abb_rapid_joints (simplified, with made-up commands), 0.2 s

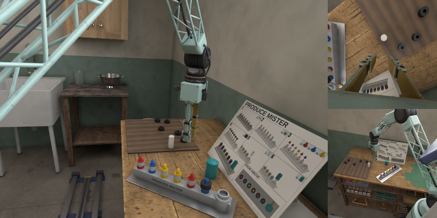R joints -10 44 93 -1 44 -95, 851 136 959, -1 -2 -100, 96 27 -2, 50. Torso joints 148. Base. Camera 114 -346 1374, 71 62 -33, 67 -74 6
MoveAbsJ [-9.7,44.1,93.0,-1.1,43.8,-95.3], v10, fine, tool0;
g_MoveTo 49.5;
Set_torso [148.3];
Set_base [0.0,0.0,0.0];

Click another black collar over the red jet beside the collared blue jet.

MoveAbsJ [-11.5,47.3,87.9,-0.5,44.5,-94.0], v300, fine, tool0;
Set_base [-0.1,0.0,0.0];
